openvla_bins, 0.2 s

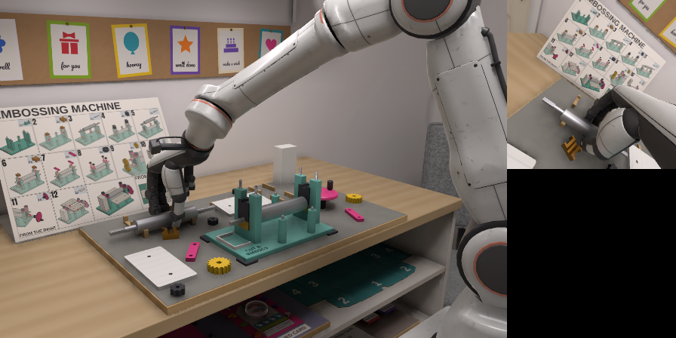R -187 106 1004, -5 95 31, -63 -27 73, 27, tips 21 40 177, 35 88 179, 9 89 178, -14 57 94, -30 56 84. Base. Camera 415, 2 -96 -27

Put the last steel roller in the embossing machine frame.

128 128 128 128 128 128 21 129 139 126 127 125 127 127 127 127 128 128 127 128 128 127 128 128 128
